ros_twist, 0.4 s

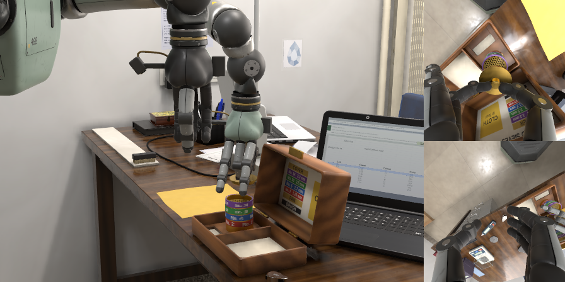R 496 -364 281, 0 -1 -100, 0 100 -1, 46, tips 0 -33 145, 23 31 146, 0 31 146, -23 31 146. L 579 -96 130, 0 0 -100, 26 96 0, 10, tips 0 16 129, 23 -95 136, 0 -12 131, -23 -90 138. Base. Camera 610 -1379 529, -7 97 -24, 100 8 0

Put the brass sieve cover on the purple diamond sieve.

right_twist: {linear: {x: 0.000, y: 0.000, z: 0.000}, angular: {x: 0.00, y: 0.00, z: 0.00}}
right_gripper: {position: 0.046}
right_thumb: {thumb_x: 0.000, thumb_y: 0.000, thumb_z: 0.000}
right_index: {index_x: 0.000, index_y: 0.000, index_z: 0.000}
right_middle: {middle_x: 0.000, middle_y: 0.000, middle_z: 0.000}
right_ring: {ring_x: 0.000, ring_y: 0.000, ring_z: 0.000}
left_twist: {linear: {x: -0.019, y: 0.000, z: -0.067}, angular: {x: 0.00, y: 0.00, z: 0.00}}
left_gripper: {position: 0.000}
left_thumb: {thumb_x: 0.000, thumb_y: 0.000, thumb_z: 0.000}
left_index: {index_x: 0.000, index_y: 0.000, index_z: 0.000}
left_middle: {middle_x: 0.000, middle_y: 0.000, middle_z: 0.000}
left_ring: {ring_x: 0.000, ring_y: 0.000, ring_z: 0.000}
cmd_vel: {linear: {x: 0.000, y: 0.000}, angular: {z: 0.000}}
